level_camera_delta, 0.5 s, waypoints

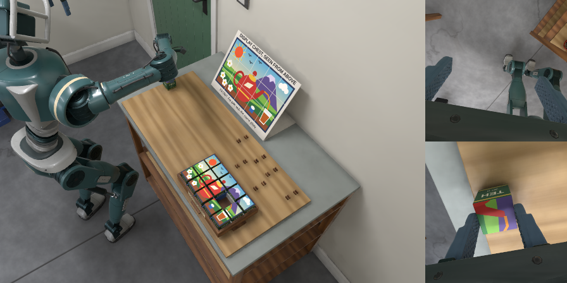R -212 1137 1211, 0 100 0, 57 0 -82, 47. L -708 907 1423, 0 100 0, 81 0 -59, 110. Base. Camera 2011, 0 81 59, 100 0 0

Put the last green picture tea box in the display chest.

R511443470500491500496 B500500500
